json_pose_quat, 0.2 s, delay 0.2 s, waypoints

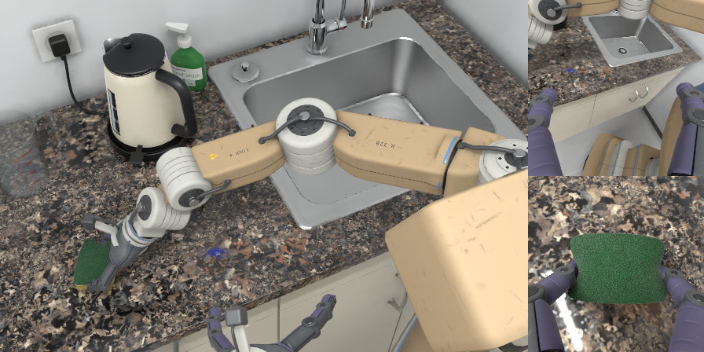R 647 -121 927, 59 17 -79, 29 -96 0, 70, tips 0 -43 146, 0 43 147. L 276 -10 1205, 15 -87 -48, -91 -31 27, 126, tips 0 75 146, 0 -74 147. Camera 142 340 1941, 23 -58 -78, -94 -35 -1
{"right": {"position": [0.647, -0.121, 0.927], "rotation": [0.047, -0.937, -0.136, -0.320], "gripper": 0.070, "thumb": [0.000, -0.043, 0.146], "index": [0.000, 0.043, 0.147]}, "left": {"position": [0.276, -0.010, 1.205], "rotation": [0.387, 0.737, -0.443, 0.334], "gripper": 0.126, "thumb": [0.000, 0.075, 0.146], "index": [0.000, -0.074, 0.147]}}

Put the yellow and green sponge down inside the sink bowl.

{"right": {"position": [0.675, -0.165, 0.926], "rotation": [0.046, -0.937, -0.136, -0.320], "gripper": 0.055, "thumb": [0.000, -0.038, 0.146], "index": [0.000, 0.036, 0.147]}}
